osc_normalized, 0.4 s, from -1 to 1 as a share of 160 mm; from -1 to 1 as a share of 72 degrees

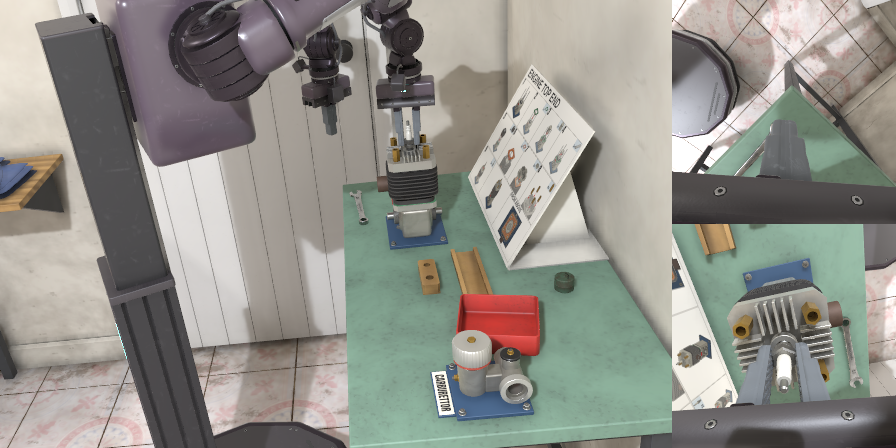R 469 11 213, 0 0 -100, -86 52 0, 20. L 427 321 151, 0 0 -100, 97 25 0, 0. Base. Camera -166 -1191 755, 31 83 -47, 91 -41 -11

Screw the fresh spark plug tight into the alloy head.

[-0.002, 0.002, -0.001, 0.000, 0.001, -0.708, 1.00, 0.000, 0.000, 0.000, 0.000, 0.000, 0.000, 0.99, 0.000, 0.000, 0.000]
